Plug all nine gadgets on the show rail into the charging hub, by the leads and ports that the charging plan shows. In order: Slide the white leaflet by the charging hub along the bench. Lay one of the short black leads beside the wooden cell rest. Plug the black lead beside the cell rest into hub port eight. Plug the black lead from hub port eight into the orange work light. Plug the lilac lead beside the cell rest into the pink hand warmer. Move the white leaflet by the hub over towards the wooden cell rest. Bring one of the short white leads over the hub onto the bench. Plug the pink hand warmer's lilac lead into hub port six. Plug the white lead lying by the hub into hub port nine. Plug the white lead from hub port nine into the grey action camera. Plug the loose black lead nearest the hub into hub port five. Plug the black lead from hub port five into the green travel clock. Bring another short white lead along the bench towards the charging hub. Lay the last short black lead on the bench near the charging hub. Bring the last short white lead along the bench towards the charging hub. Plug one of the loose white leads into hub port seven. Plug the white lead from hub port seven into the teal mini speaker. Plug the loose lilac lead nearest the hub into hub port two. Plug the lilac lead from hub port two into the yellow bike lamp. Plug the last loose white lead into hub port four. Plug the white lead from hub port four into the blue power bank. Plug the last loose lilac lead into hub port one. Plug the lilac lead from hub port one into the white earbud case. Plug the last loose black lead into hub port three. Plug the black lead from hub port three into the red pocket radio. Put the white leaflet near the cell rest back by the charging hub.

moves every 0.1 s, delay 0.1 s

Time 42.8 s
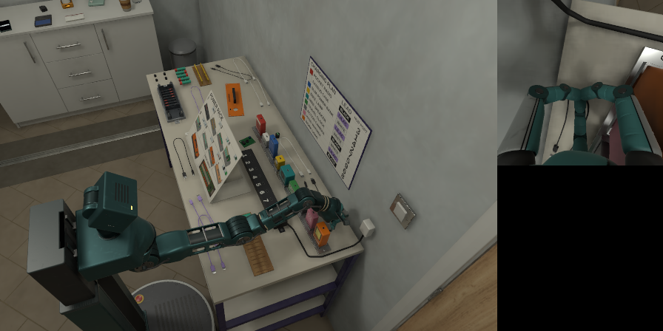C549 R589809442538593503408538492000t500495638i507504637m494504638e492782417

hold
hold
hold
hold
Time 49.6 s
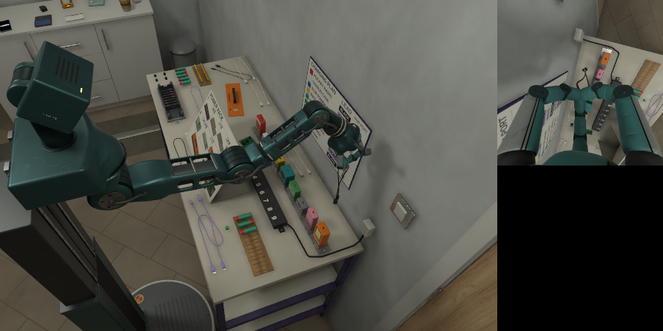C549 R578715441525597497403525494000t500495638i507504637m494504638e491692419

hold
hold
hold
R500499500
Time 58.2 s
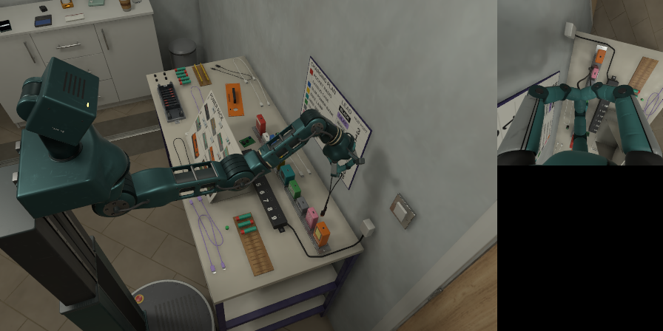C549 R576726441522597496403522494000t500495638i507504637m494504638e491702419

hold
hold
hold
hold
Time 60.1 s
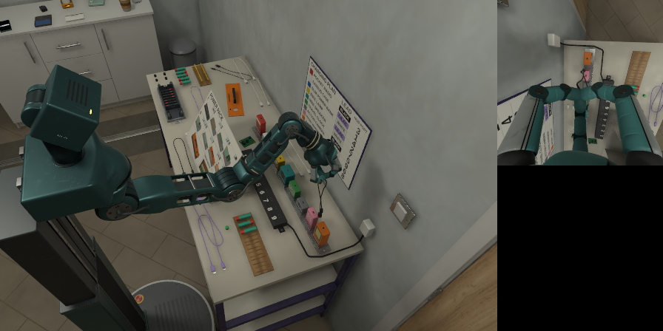C549 R560726434527596488405528514000t500495638i507504637m494504638e484720421

R458502481499516494500
R457504481499516494500
R457506481500516494500
R457508481500515493500
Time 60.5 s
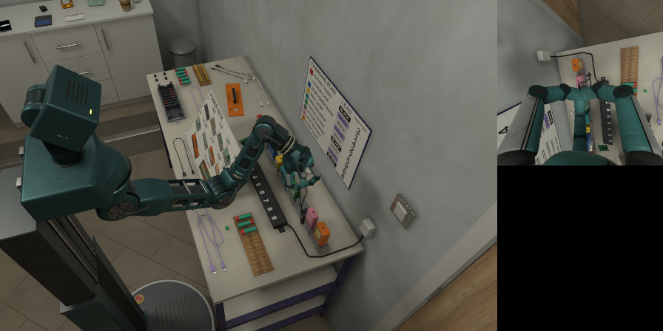C549 R543727426532593481413537533000t500495638i507504637m494504638e475733423

R457509481501515493500
R458511481501515493500
R459512481501515493500
R459514482501514493500
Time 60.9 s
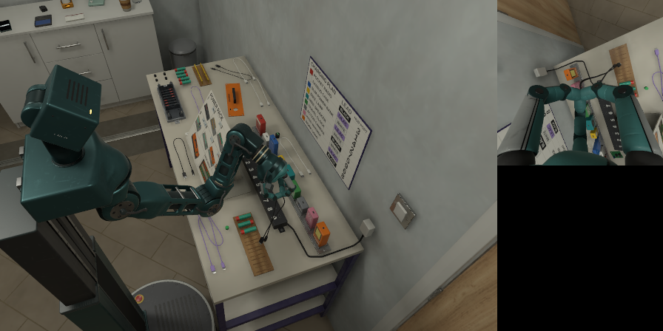C549 R526731418538589476427545551000t500495638i507504637m494504638e464744422

R459515482502514493500
R460516482502514494500
R461517482502513494500
R464517484502512494500
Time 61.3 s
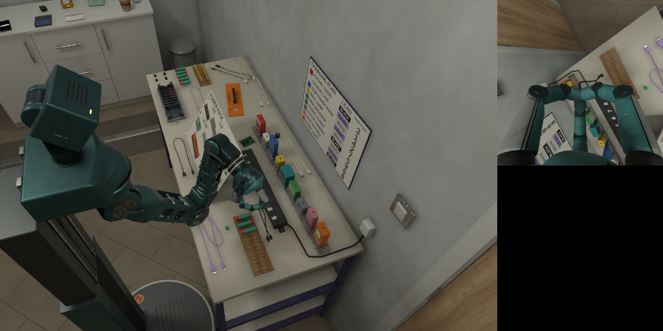C549 R509737411542586471444550566000t500495638i507504637m494504638e452754419

R467516485502511495500
R472516487501509496500
R477517489500508497500
R482519492500507498500
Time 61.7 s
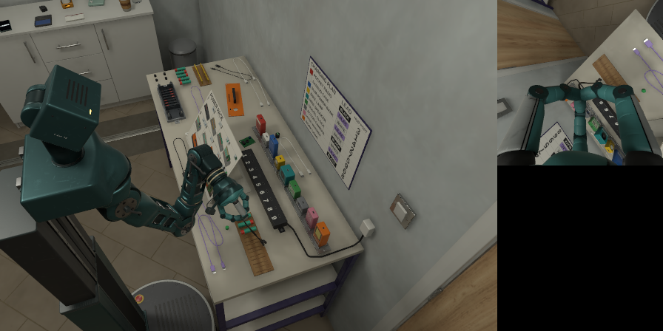C549 R495743404545583467458552575000t500495638i507504637m494504638e440762413

R488520495500506500500
R495523498500504502500
R501524501500503503500
R507526505500502504500
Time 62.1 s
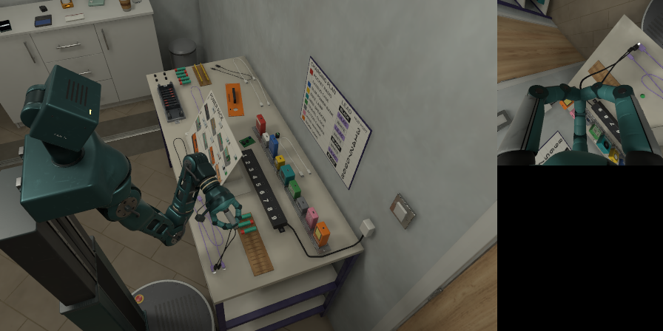C549 R490752402543583464465552578000t500495638i507504637m494504638e432766407

R512527508500501505500
R517530510500501506500
R520532511500500507500
R523534513500500507500
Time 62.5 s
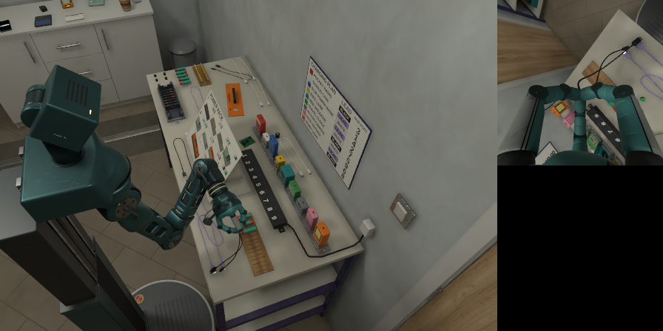C549 R494763404536585462464550579000t500495638i507504637m494504638e432767405

R525535514501500507500
R526535515502500507500
R527534515503500507500
R527534515503500506500
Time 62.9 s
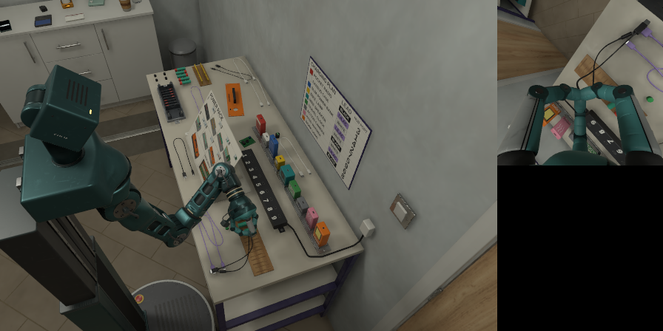C549 R504778410526589462459546579000t500495638i507504637m494504638e437765407

R528534515504500506500
R528534515505500505500
R528533515505500505500
R527532514506499505500
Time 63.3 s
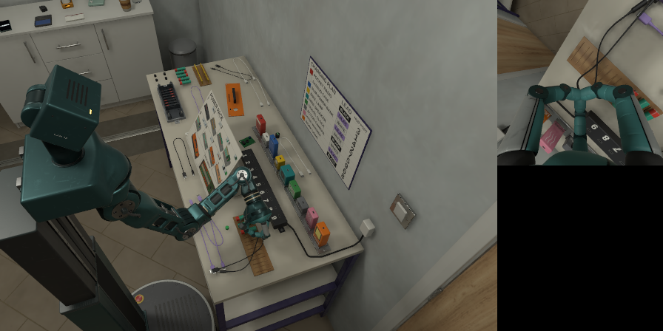C549 R515793416518593466456538581000t500495638i506504637m494504638e446761411

R527530513507499504500
R525528512507499503500
R522525511506498503500
R520522510506498502500
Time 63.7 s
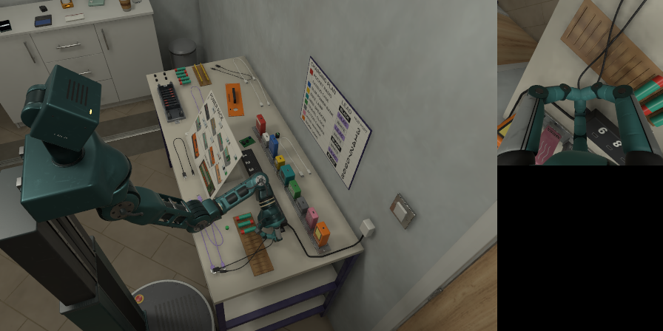C549 R526806422511596474453528584000t500495638i506504637m494504638e456754415

R517519508506499501500
R513515506505499501500
R510512505504499501500
R508508504
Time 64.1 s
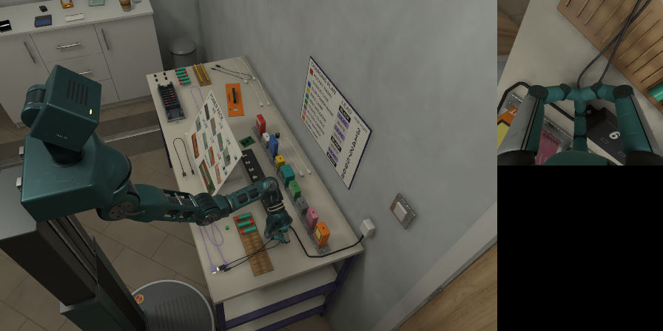C549 R533814425509598481451520585000t500495638i506504637m494504638e464747417

R505505503502500500500
R503503502
hold
hold
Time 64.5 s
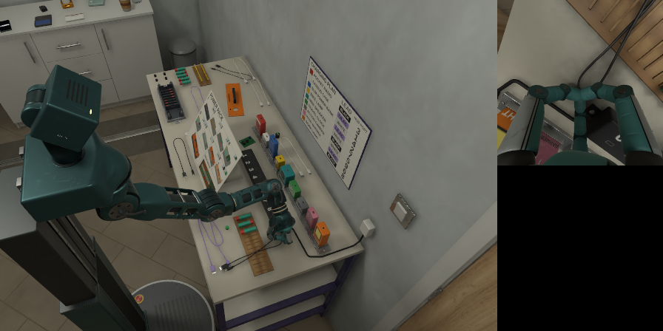C549 R535817427508598484451518585000t500495638i506504637m494504638e467744418

hold
hold
hold
Rt500515486i482489481m519489480
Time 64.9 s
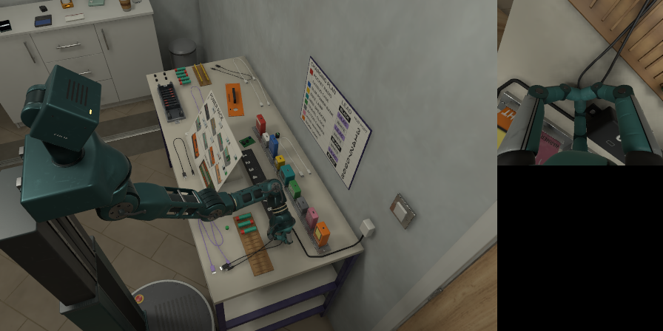C549 R535817427508598485451518585000t500495638i506504637m494504638e468744419

Rt500503493i493496491m507496491
Rt500491498i505503498m494503498
Rt500488499i509505499m491505499
Rt500490501i510506501m490506501
Ri506504502m494504502
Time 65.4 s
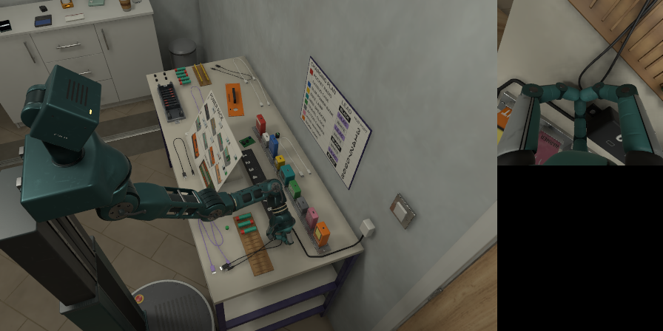C549 R535817427508598485451518585006t500488635i509505635m490506635e468744418

Ri502501501m498501501
hold
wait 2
R500499500
R500497500
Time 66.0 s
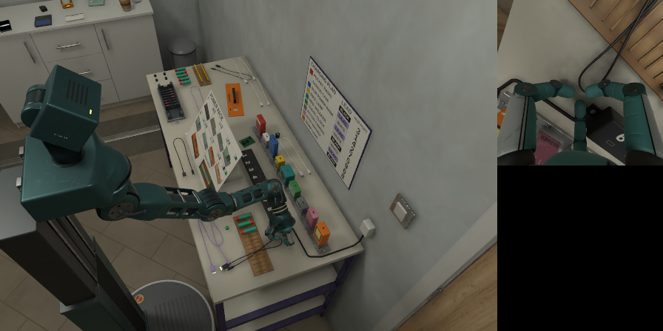C549 R535817427508598485451518585019t500482637i515509636m485509637e468744418

R499494501
R499490501
R498482503
R498475504
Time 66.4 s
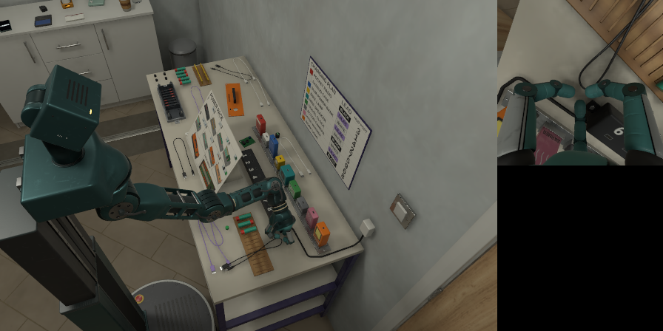C549 R535814427508598485451518585019t500482637i515509636m485509637e467745418

R497476504
R498482502
R499491501
hold
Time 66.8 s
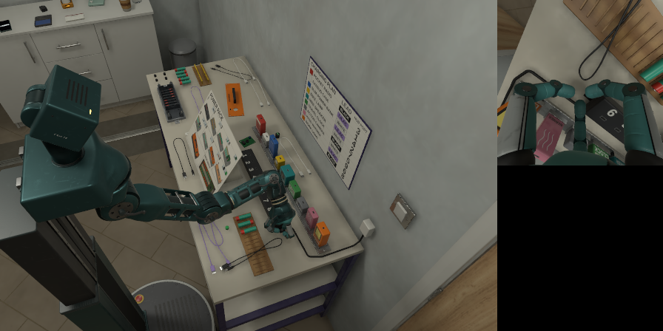C549 R534805428509598485451518585019t500482637i515509636m485509637e465747418

hold
hold
R493502495501500500500t500502500i499500500m501499500
R485504488502500501500t500502499i498499499m502499499
R474507479502500502500t500506497i494496496m507496496
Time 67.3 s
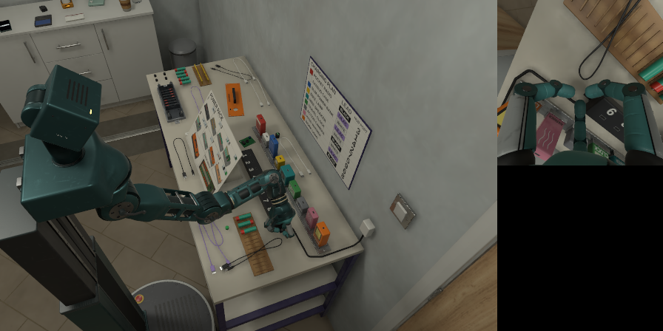C549 R533805428508599485451517585018t500483637i515509636m485509637e464748417

R466507473503501503500t500501499i499500499m501499499
R460507469503501503500t500504498i495497497m505497497
R458505468504500503500t500499502i501501503m499501502
R456504469504500503500t500501500i499499500m502499500
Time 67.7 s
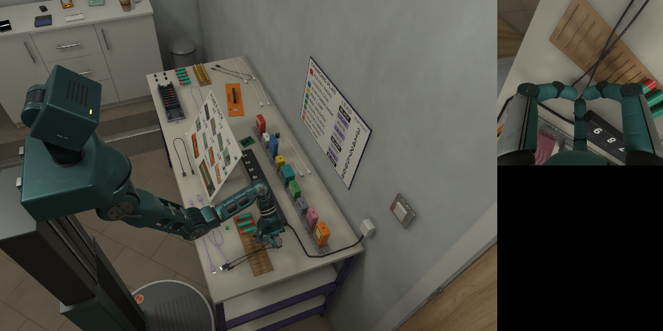C549 R520808418505599489451512586010t500486635i512507634m489506634e451759407

R456502469504500503500t500498502i502501503m498501503
R456500470504500502500t500499501i501501501m498501501
R456499470504500502500m498501501
R461499474503499502500
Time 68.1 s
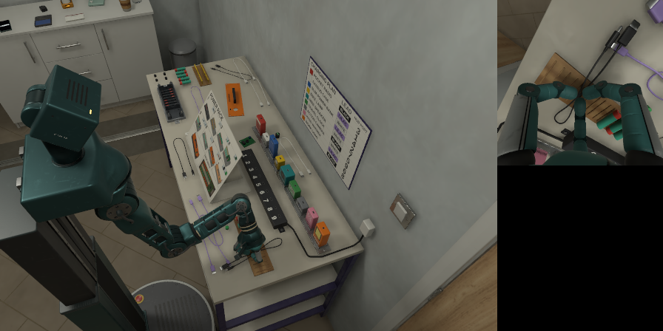C549 R502809405502600496450505587011t500486636i512507636m489507636e434768396

R468498480
R477498486501500501500
R484499490
R491500494501500501500
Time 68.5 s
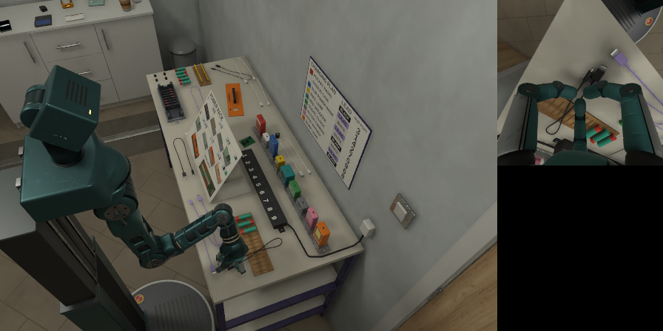C549 R488808396501600499449501586012t500486637i512507636m488507636e420770389

R496500497
hold
hold
R500500500
hold
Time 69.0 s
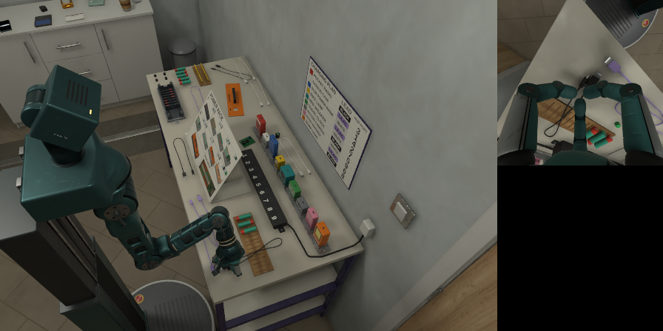C549 R485808395500600500449500586012t500486637i512507636m488507636e418770388

Rm507496501
Rm499500504
Rm498501505
Rm494503506
Rm495503505
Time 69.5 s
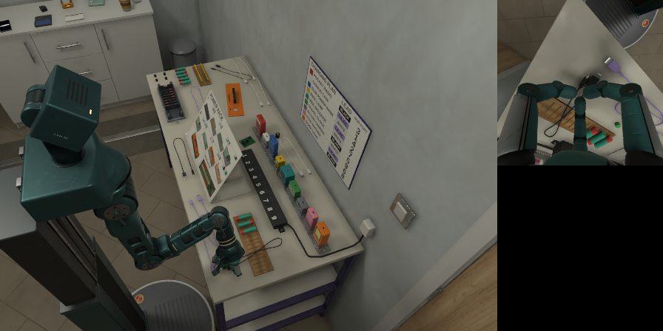C549 R485808395500600500449500586012t500486637i512507636m488507641e418770388

Rm496503505
Rm496502505
Rm496502504
Rm496502504
Rm495503504
Rm496503504
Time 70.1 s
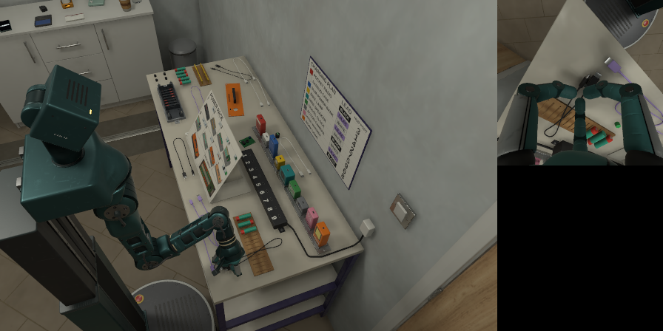C549 R485808395500600500449500586017t500486637i512507636m481511649e418770388

hold
hold
R500507501
R500514502
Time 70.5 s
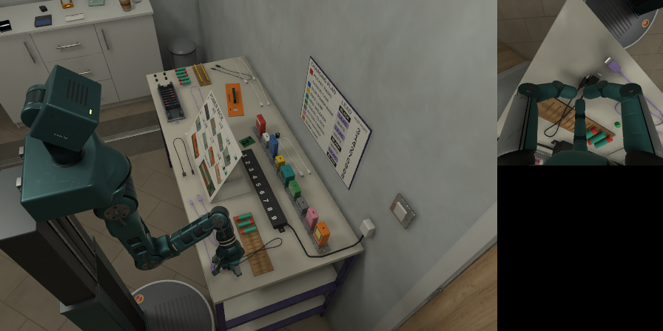C549 R485808395500600500449500586021t500486637i512507636m476514653e418770388

R500518502
R500517502
R500513501
R500509501
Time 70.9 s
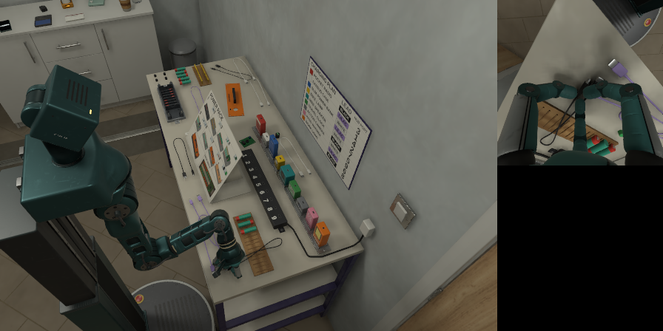C549 R485815396500600500450500586021t500486637i512507636m476514653e416770387

R499504505
R498502509
R498502512m497502501
R499502513m495503502
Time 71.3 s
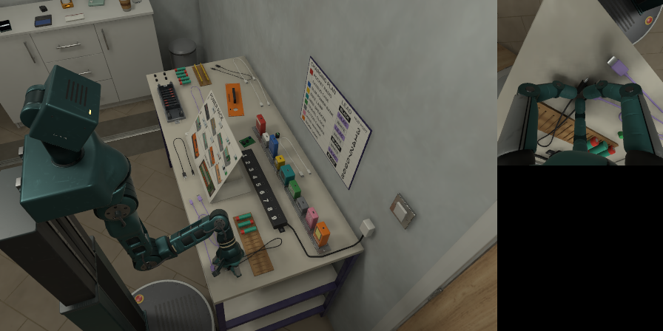C549 R485816398500600500450500586019t500486637i512507636m479512651e416770387

R499501513m492505503
R499501513m489506504
R499502513m488507504
R500502513m488507504
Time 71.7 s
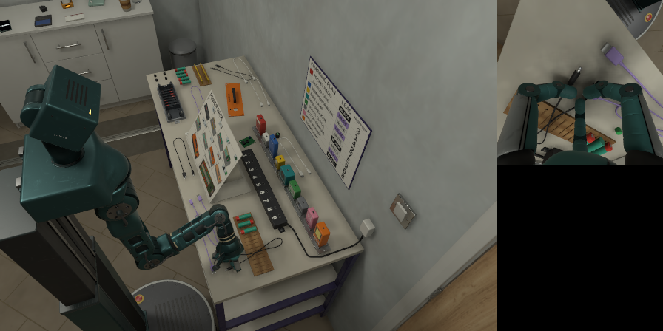C549 R485816403500600500450500586020t500486637i512507636m477513652e418770388

R500502513m488507504
R500502512m490506503
Rm492505503
R499501501m495503502
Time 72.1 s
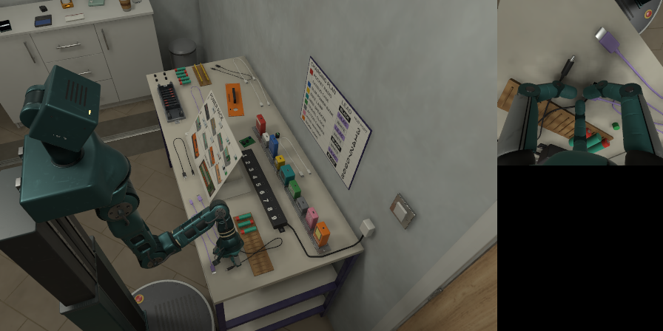C549 R485816408501600500450500586023t500486637i512507636m474515653e420770390

R498495498m497502502
R497488498m501500501
R497484499m505497498
R497484499
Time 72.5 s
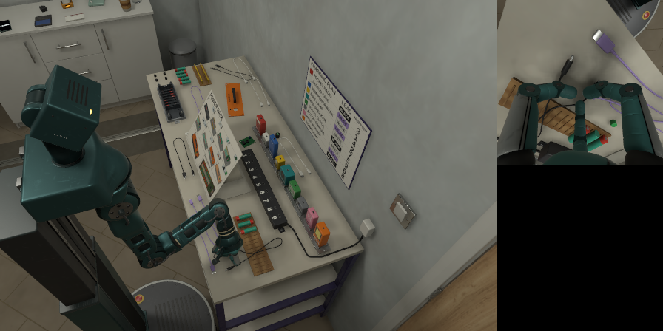C549 R484812407500600500450500586024t500486637i512507636m472516655e419770390

R498490499
hold
hold
hold
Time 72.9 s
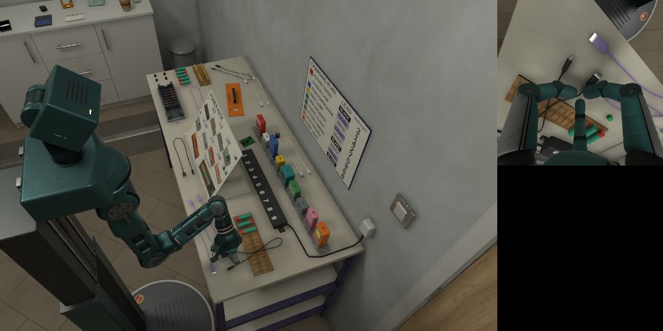C549 R483809407500600500449500586021t500486637i512507636m476514653e420770390

R500498500e500497500
R500491500e500491500
R500483500e500483500
R500476500e501479500
R500474500e501478501
